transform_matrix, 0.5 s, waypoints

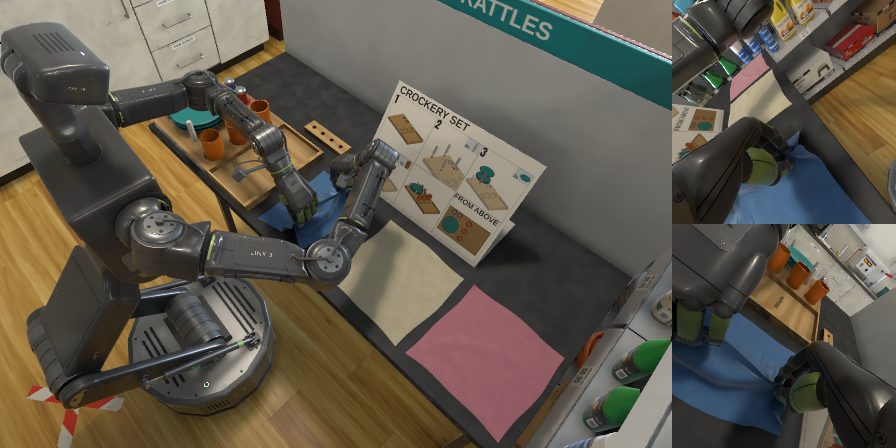R 515 -199 847, -1 0 -100, -5 100 0, 0, tips 16 41 123, 21 55 125, 4 54 125, -13 50 122, -28 52 109. L 357 -200 849, 0 0 -100, -6 100 0, 0, tips 16 -44 124, 21 -63 125, 4 -54 126, -13 -53 122, -28 -55 109. Base. Camera 21 -759 1753, 37 44 -82, 76 -65 0
right matrix: -0.999 -0.046 -0.012 0.515 -0.046 0.999 0.002 -0.199 0.012 0.003 -1.000 0.847; gripper: 0.000; thumb: 0.016 0.041 0.123; index: 0.021 0.055 0.125; middle: 0.004 0.054 0.125; ring: -0.013 0.050 0.122; little: -0.028 0.052 0.109
left matrix: -0.998 -0.057 -0.005 0.357 -0.057 0.998 0.001 -0.200 0.005 0.001 -1.000 0.849; gripper: 0.000; thumb: 0.016 -0.044 0.124; index: 0.021 -0.063 0.125; middle: 0.004 -0.054 0.126; ring: -0.013 -0.053 0.122; little: -0.028 -0.055 0.109
base: 0.000 0.000 0.000

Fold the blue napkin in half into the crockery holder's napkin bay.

right thumb: 0.016 0.047 0.121; index: 0.021 0.049 0.123; middle: 0.004 0.051 0.124; ring: -0.013 0.048 0.122; little: -0.027 0.050 0.109
left matrix: -0.998 -0.058 -0.004 0.357 -0.058 0.998 0.003 -0.200 0.003 0.003 -1.000 0.849; gripper: 0.001; thumb: 0.016 -0.053 0.120; index: 0.021 -0.060 0.123; middle: 0.004 -0.049 0.124
